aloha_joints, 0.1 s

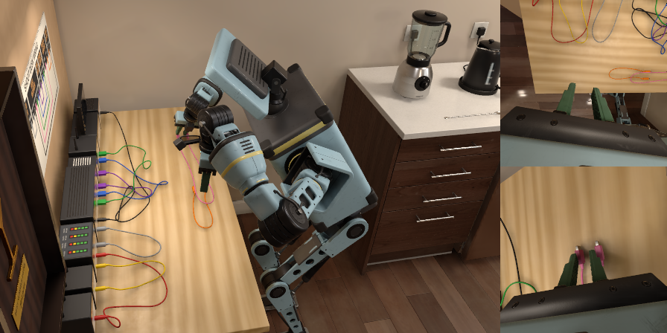R joints 115 83 -95 138 51 -94 144, 403 -435 32, 29 -43 -86, -96 -10 -27, 22. L joints 147 58 -71 113 115 -115 50, 410 287 320, 13 -3 -99, -22 -98 0, 31. Torso joints 333. Base. Camera 566 1364 1184, -20 -78 -59, -97 22 5
[2.572, 1.015, -1.240, 1.972, 2.005, -2.003, 0.873, 0.28, 2.013, 1.454, -1.665, 2.406, 0.898, -1.642, 2.510, 0.20, 0.333, 0.000, 0.000, 0.000]

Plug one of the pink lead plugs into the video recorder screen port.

[2.572, 1.011, -1.242, 1.969, 2.003, -2.003, 0.873, 0.28, 1.983, 1.467, -1.678, 2.415, 0.825, -1.591, 2.548, 0.20, 0.333, 0.000, 0.000, 0.000]
